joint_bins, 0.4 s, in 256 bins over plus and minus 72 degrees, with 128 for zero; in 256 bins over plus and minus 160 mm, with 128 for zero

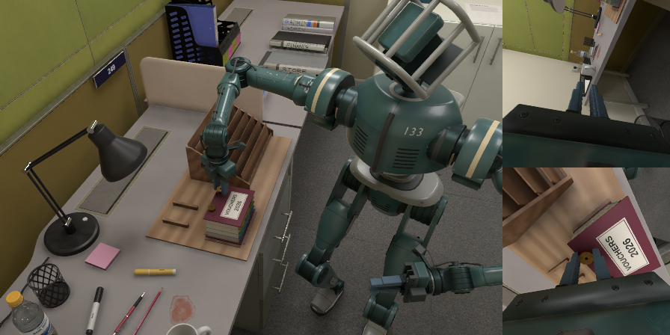R joints 55 88 -64 118 85 -82 -147, 344 -406 118, 0 1 -100, 6 100 1, 25. L joints 50 75 -101 127 -100 -29 61, 377 139 130, 64 -77 -8, -5 7 -100, 13. Torso joints 350. Base. Camera 1007 263 1047, -58 -47 -67, -62 78 -2

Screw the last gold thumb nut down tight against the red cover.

125 128 131 128 128 128 212 0 128 128 128 128 128 128 128 31 128 128 128 128
